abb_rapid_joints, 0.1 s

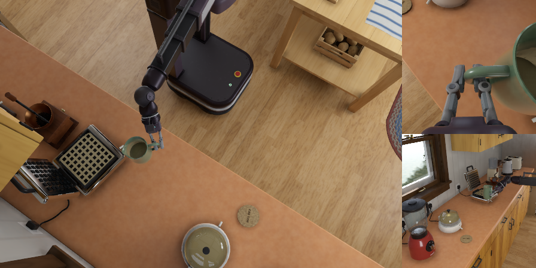R joints 82 92 115 41 -52 123, 261 -786 184, 60 -54 -59, -66 -75 2, 10. Torso joints 719. Camera 558 -941 1319, -16 24 -96, 84 54 -1
MoveAbsJ [82.1,92.2,114.5,41.4,-51.8,123.4], vmax, fine, tool0;
g_MoveTo 10.0;
Set_torso [718.7];

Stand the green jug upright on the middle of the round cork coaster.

MoveAbsJ [77.4,88.0,109.9,38.8,-48.7,126.3], vmax, fine, tool0;
g_MoveTo 0.0;
